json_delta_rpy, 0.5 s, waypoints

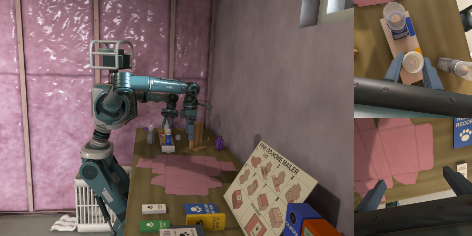R 434 -416 1081, 0 0 -100, 0 -100 0, 110. L 353 225 960, -19 -37 -91, -88 47 -1, 36. Base. Camera 283 -1680 1424, 7 98 -21, 100 -6 4

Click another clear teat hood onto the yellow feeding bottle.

{"right": {"position": {"x": -0.1, "y": 0.0, "z": -0.2}}, "left": {"position": {"x": 2.9, "y": 6.4, "z": -4.8}, "rotation": {"roll": -6.9, "pitch": 3.8, "yaw": -0.3}, "grip": 0.28}, "base": {"forward": 0.0, "left": -0.1, "turn_left": 0.0}}
